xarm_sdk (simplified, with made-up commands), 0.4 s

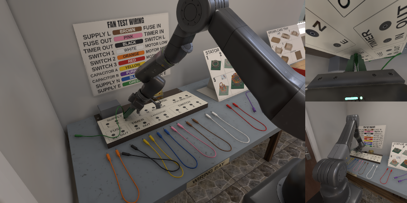R 731 244 871, 34 61 -71, -87 50 1, 11. Base. Camera 29 431 1335, 78 -38 -49, -48 -88 -9
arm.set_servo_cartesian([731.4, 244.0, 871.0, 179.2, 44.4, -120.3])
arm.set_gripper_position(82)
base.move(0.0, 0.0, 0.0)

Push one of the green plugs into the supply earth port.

arm.set_servo_cartesian([730.7, 242.5, 874.1, 179.1, 44.3, -120.4])
arm.set_gripper_position(183)
base.move(-0.2, 0.1, 0.0)
